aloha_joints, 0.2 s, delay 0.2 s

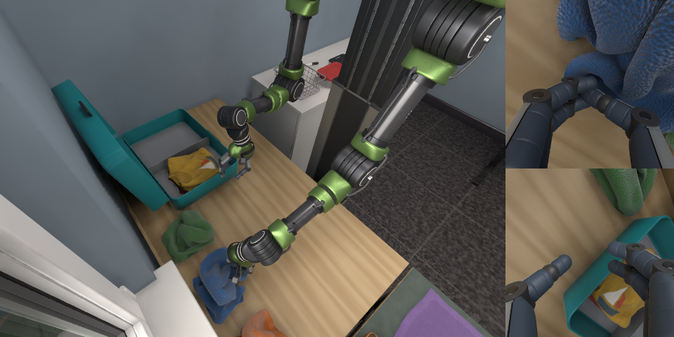R joints -15 -6 111 22 -110 47, 449 -100 172, 42 0 -91, 79 -50 36, 40, tips 0 -29 145, 12 28 146, -12 28 147. L joints 0 17 58 39 -55 110, 592 164 26, 0 0 -100, 61 -79 0, 0, tips 0 0 139, 12 -1 143, -12 -4 144. Torso joints 762. Base. Camera 773 421 942, -41 -49 -77, -80 60 3
[-0.001, 0.299, 1.005, 0.682, -0.952, 1.919, 0.00, 0.000, 0.000, 0.139, 0.012, -0.001, 0.143, -0.012, -0.004, 0.144, -0.255, -0.102, 1.940, 0.389, -1.914, 0.824, 0.31, 0.000, -0.029, 0.145, 0.012, 0.028, 0.146, -0.012, 0.028, 0.147, 0.762, 0.000, 0.000, 0.000]

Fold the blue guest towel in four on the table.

[0.007, 0.231, 1.166, 0.646, -1.028, 1.981, 0.00, 0.000, -0.018, 0.128, 0.012, 0.014, 0.134, -0.012, 0.016, 0.133, -0.255, -0.102, 1.940, 0.389, -1.914, 0.824, 0.31, 0.000, -0.028, 0.145, 0.012, 0.028, 0.146, -0.012, 0.028, 0.147, 0.762, 0.000, 0.000, 0.000]
